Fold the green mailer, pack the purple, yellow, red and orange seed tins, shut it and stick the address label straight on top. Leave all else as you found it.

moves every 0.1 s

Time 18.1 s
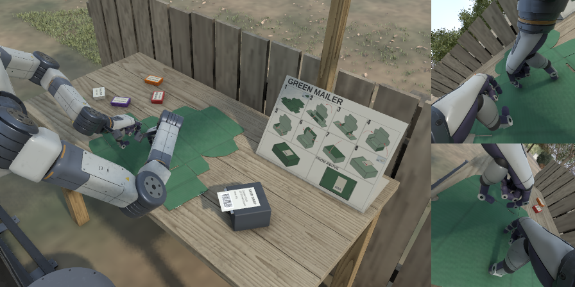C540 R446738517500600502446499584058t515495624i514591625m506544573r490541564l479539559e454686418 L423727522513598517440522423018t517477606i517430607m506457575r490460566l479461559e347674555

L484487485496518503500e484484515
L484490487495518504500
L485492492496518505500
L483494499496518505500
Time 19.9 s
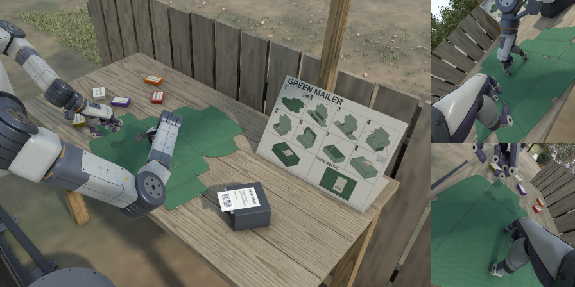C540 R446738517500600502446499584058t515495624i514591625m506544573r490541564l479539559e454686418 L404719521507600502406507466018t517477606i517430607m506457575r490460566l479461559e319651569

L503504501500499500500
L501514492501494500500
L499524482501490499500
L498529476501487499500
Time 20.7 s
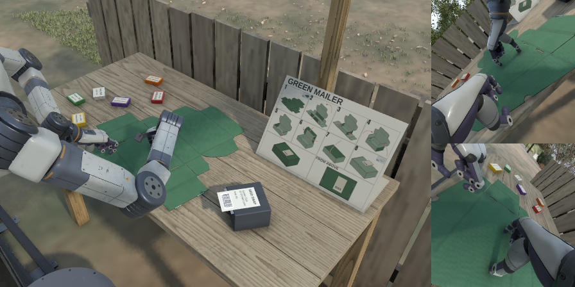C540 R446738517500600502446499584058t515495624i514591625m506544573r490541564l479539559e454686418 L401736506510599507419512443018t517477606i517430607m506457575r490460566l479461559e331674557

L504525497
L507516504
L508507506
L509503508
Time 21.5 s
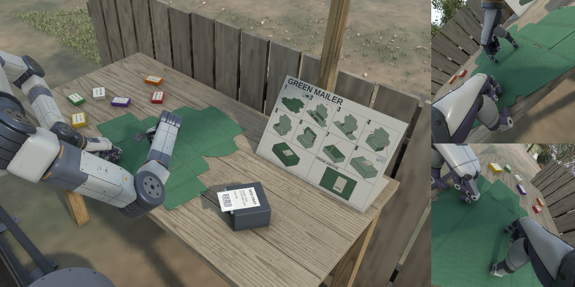C540 R446738517501600502446499584058t514495624i513591625m506544573r490541564l479539559e454686418 L404742506509599507421511440022t517480607i517430607m506457575r490460566l479461559e333677555

L512490512t500496499
L514482512t500494497e505491507
L515476512t500492496e507488509
L518475514t501490495e507487509
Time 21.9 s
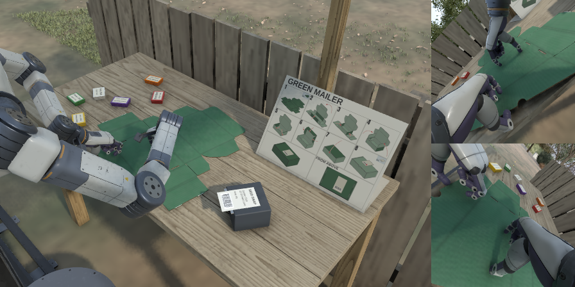C540 R446738517501600502447499585058t514495624i513592625m506544573r490541565l479539559e454686418 L405737507509599507421511440025t516483610i517430607m506457575r490460566l479461559e335674557

R501527495 L522477517t501488494e507487508
L520483516500499500500t500499499e507489507
L520487517500497500500t500502501e508492505
L521493519501493499500t500504502e511498500
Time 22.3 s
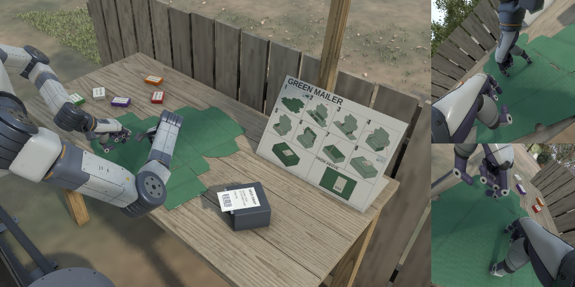C540 R446738518501600502447499585058t514495624i513592625m506544573r490541565l479539559e454686418 L414727514510599508422513438016t517474605i517430607m506457575r490460566l479461559e338670560

L522499520503489497500t500502501e513503496
L522504520504485496500
L519507519504484496500
L519511519504484497500
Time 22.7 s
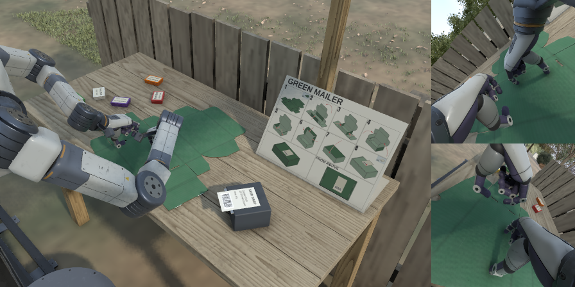C540 R446738518501600502447499585058t514495624i513592625m506544573r490541565l479539559e454686418 L422727522513598515437520425018t517476606i517430607m506457575r490460566l479461559e344673556

L516512516503488498500
L504503504501499500500
L490491490498511502500e490490510
L484487485496517503500e485484515
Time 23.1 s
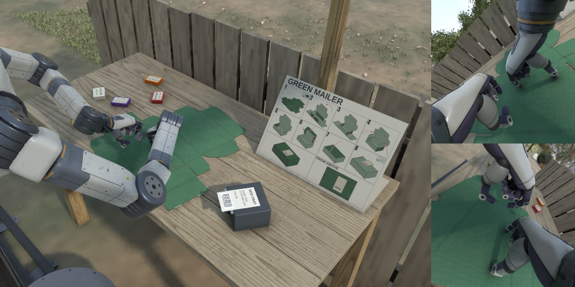C540 R446738518501600502446499584058t514495624i513592625m506544573r490541565l479539559e454686418 L423727523513598517439522424018t517476606i517430607m506457575r490460566l479461559e345673556

L484489486496518504500
L485492491496518504500
L484493496496518505500
L481494503496518505500
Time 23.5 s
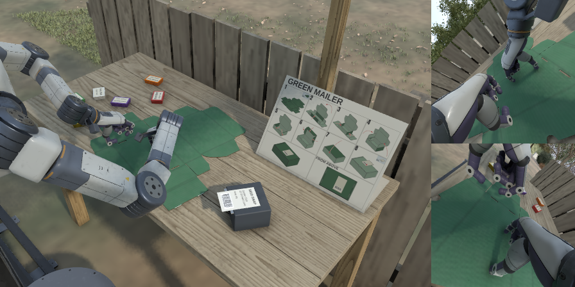C540 R446738518501600502447499585058t514495624i513592625m506544573r490541565l479539559e454686418 L415722517511599509420514442018t517476606i517430607m506457575r490460566l479461559e336666562

L479495509497518504500
L479495514497518504500
L480496514497517504500e463467511
L488498510498510502500e478477506
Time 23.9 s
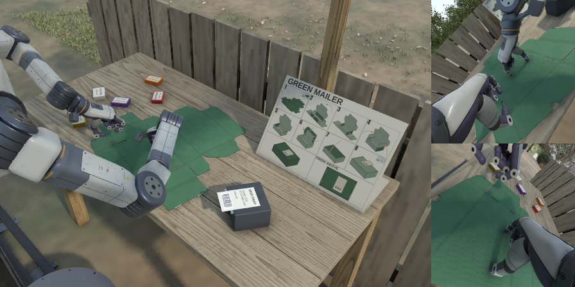C540 R446738518501600502447499585058t514495624i513592625m506544573r490541565l479539559e454686418 L405719521507600503407508464018t517476606i517430607m506457575r490460566l479461559e320653568

Le492492502
hold
hold
L501514492500495500500
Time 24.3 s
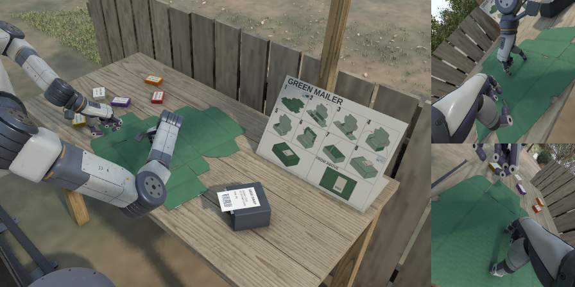C540 R446738518501600502447499585058t514495624i513592625m506544573r490541565l479539559e454686418 L404719521507600503406507467018t517476606i517430607m506457575r490460566l479461559e318651568

L500526481501489499500
L499531475501487498500
L499531476501487498500
L498531477501487498500
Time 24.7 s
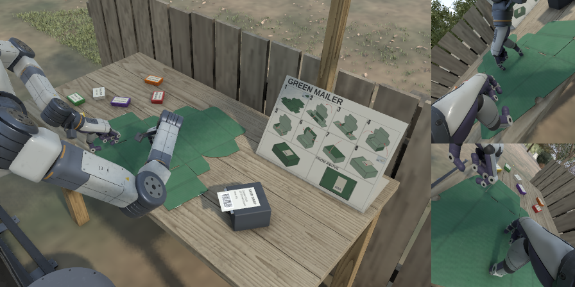C540 R446738518501600502447499585058t514495624i513592625m506544573r490541565l479539559e454686418 L402730512509599505413510452018t517476606i517430607m506457575r490460566l479461559e326667562

L499530480501488499500e517534478
L502528488500492499500e512523484
L505524498e506512490
L506516504
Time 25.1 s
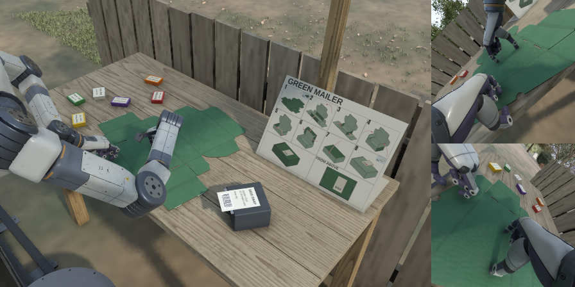C540 R446738518501600502447499585058t514495624i513592625m506544573r490541565l479539559e454686418 L402741506510599507420512442018t517476606i517430607m506457575r490460566l479461559e330678555

L509506507
L510503509500499501500
L511503509
L512503511500500500500
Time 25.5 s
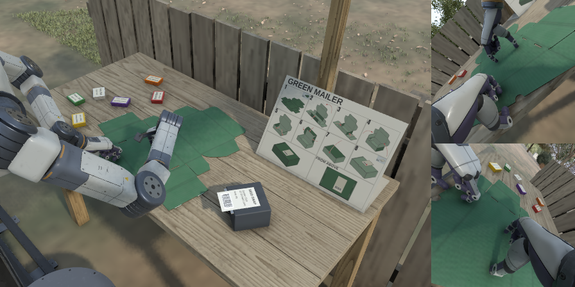C540 R446738518501600502447499585058t514495624i512592625m506544573r490541565l479539559e454686418 L404742507509599507420511441020t516478606i517430607m506457575r490460566l479461559e332677555

L514502512
R501528495 L514497513
L514490512
L515483512t500493497e506491507
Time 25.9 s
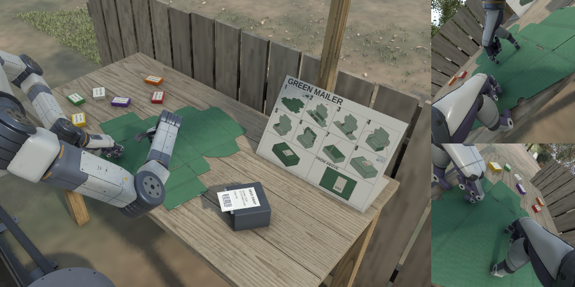C540 R446738518501600502447499585059t513495623i512592625m506544573r490541565l479539559e454686418 L405740508509599506420511442024t517482610i517430607m506457575r490460566l479461559e332676556

L517477513t501491495
L520475515t501489494
L523477517t501487492
L519483514500499500500t500499499
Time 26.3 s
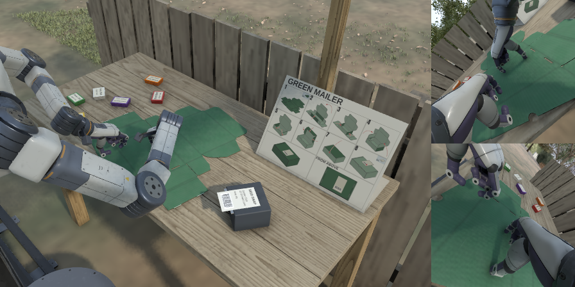C540 R446738518501600502447499585059t513494623i512593625m506544573r490541565l479539559e454686418 L411730512510599507420512441015t517474605i517430607m506457575r490460566l479461559e335672559

L519486516501497499500t500503501
L521492519502493498500e513497500
L522499520502488498500t500502501e516502497
L522504520503485497500e517508492
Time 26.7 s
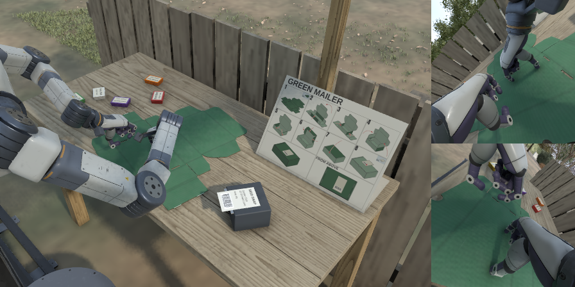C540 R446738518501600502447499585059t513494623i512593624m506544573r490541565l479539559e454686418 L419726519512599511427516434018t517476606i517430607m506457575r490460566l479461559e339671559

L520508519504484496500e517512489
L519511518504485496500
L516512515503488498500
L503503503501499500500
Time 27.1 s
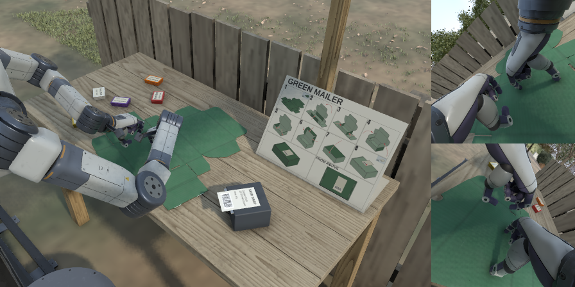C540 R446738518501600502447499585059t513494623i512593624m506544573r490541565l479539559e454686418 L426729526513597519443523421018t517476606i517430607m506457575r490460566l479461559e346676554

L490491491498511502500
L484487485496517503500
L484489486496518504500e483482515
L484492490496518505500
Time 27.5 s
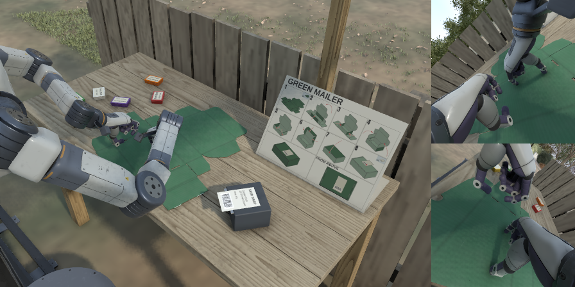C540 R446738518501600502447499585059t513494623i512593624m506544573r490541565l479539559e454686418 L420724520513598513428518433018t517476606i517430607m506457575r490460566l479461559e340671559

L484493497496518505500
L481494504496518505500
L480494510497518504500
L478496514497518504500
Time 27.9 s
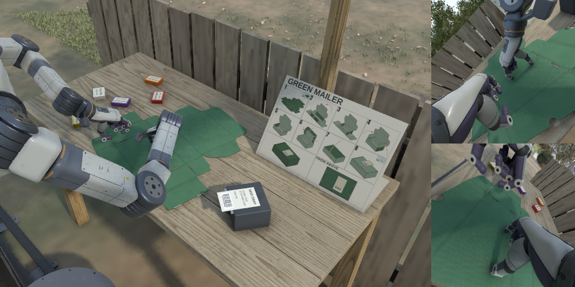C540 R446738518501600502447499585059t513494623i512593624m506544573r490541565l479539559e454686418 L411720519509599506412511454018t517476606i517430607m506457575r490460566l479461559e327660565

L480496514498517504500
L488498510498510502500
hold
hold
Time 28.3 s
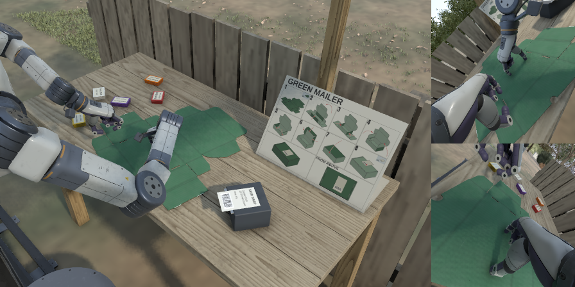C540 R446738518501600502447499585059t513494623i512593624m506544573r490541565l479539559e454686418 L404719523507600502405507469018t517476606i517430607m506457575r490460566l479461559e317652568

L504502503500500501500
L503502503
hold
L502504501500499500500
